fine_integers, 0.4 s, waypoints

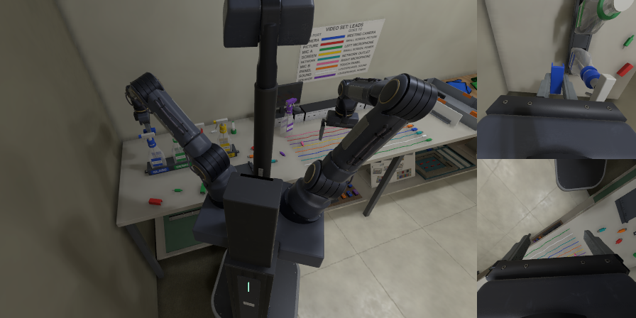R 332 -251 319, 0 0 -100, 0 100 0, 110. L 350 654 214, 0 1 -100, -86 -51 -1, 22. Base. Camera -536 -69 970, 70 20 -69, 24 -97 -3
33175,-25138,31877,-4,-31413,30,11000,35029,65409,21430,-27194,15570,11,2207,0,0,0

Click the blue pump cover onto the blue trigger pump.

33165,-25149,31880,-4,-31419,-1,11000,32027,63472,29812,-26938,16127,-80,1309,1,3,1
